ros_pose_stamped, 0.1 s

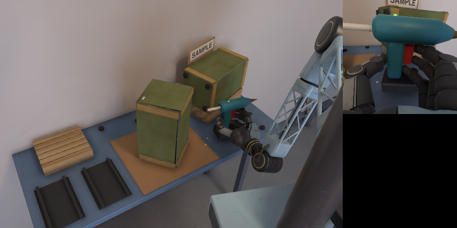R 679 -21 114, 98 17 -9, 17 -99 0, 54, tips 0 -40 176, 30 38 178, 0 37 178, -30 15 178. Base. Camera -243 426 986, 74 -16 -65, -19 -98 3
pose: {position: {x: 0.6786, y: -0.0208, z: 0.1135}, orientation: {x: -0.735, y: -0.063, z: -0.673, w: 0.058}}
gripper: {position: 0.0542}
thumb: {thumb_x: 0.0000, thumb_y: -0.0404, thumb_z: 0.1760}
index: {index_x: 0.0303, index_y: 0.0377, index_z: 0.1783}
middle: {middle_x: 0.0000, middle_y: 0.0370, middle_z: 0.1778}
ring: {ring_x: -0.0303, ring_y: 0.0150, ring_z: 0.1779}
base: {forward: 0.0000, left: 0.0000, turn_left: 0.000}

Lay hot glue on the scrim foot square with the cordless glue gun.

pose: {position: {x: 0.6792, y: -0.0203, z: 0.0991}, orientation: {x: -0.735, y: -0.063, z: -0.672, w: 0.060}}
gripper: {position: 0.0387}
thumb: {thumb_x: 0.0000, thumb_y: -0.0311, thumb_z: 0.1746}
index: {index_x: 0.0303, index_y: 0.0331, index_z: 0.1778}
middle: {middle_x: 0.0000, middle_y: 0.0331, middle_z: 0.1773}
ring: {ring_x: -0.0303, ring_y: 0.0066, ring_z: 0.1750}
base: {forward: -0.0001, left: 0.0000, turn_left: 0.000}
